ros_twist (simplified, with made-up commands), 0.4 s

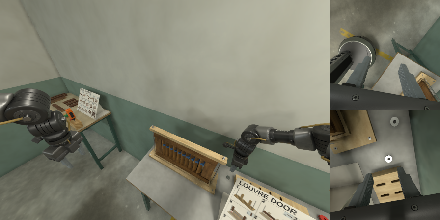R 465 -476 148, -1 0 -100, 76 -65 0, 46. L 459 350 384, 0 0 -100, 94 -33 0, 54. Base. Camera 138 -10 836, 82 -9 -56, -11 -99 0

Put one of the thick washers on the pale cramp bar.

right_twist: {linear: {x: -0.004, y: -0.029, z: -0.165}, angular: {x: 0.00, y: 0.00, z: 0.10}}
right_gripper: {position: 0.046}
left_twist: {linear: {x: 0.000, y: 0.000, z: 0.000}, angular: {x: 0.00, y: 0.00, z: 0.00}}
left_gripper: {position: 0.054}
cmd_vel: {linear: {x: 0.000, y: 0.000}, angular: {z: 0.000}}
